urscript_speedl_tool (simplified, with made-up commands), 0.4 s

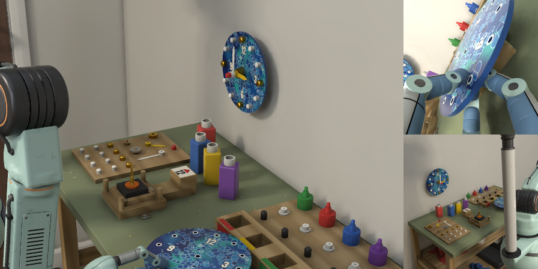R -71 737 1039, 88 9 48, -8 100 -4, 0, tips 0 -11 146, 5 4 145, -4 4 146. Base. Camera 779, 0 41 91, 100 -1 0

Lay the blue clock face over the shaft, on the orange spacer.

speedl(in_tool([0.000, -0.044, -0.004, 0.21, 0.00, -0.02]), a=5)
rq_move(160)
set_thumb([0.000, 0.000, 0.000])
set_index([0.000, 0.000, 0.000])
set_middle([0.000, 0.000, 0.003])
set_base([0.000, 0.000, 0.000])
